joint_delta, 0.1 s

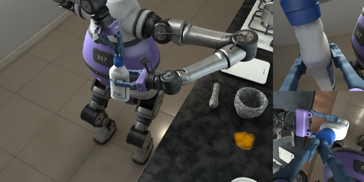R joints 135 -5 -94 82 -41 64 -96, 320 201 314, -3 44 -90, -1 -90 -44, 0. L joints 22 100 -29 133 -8 44 -91, 331 207 200, 12 -96 -26, -99 -12 0, 44. Torso joints 207. Camera 1013 657 1019, -59 -33 -74, -49 87 1

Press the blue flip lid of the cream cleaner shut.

R520502507466526542477500 L513515480494520511477490
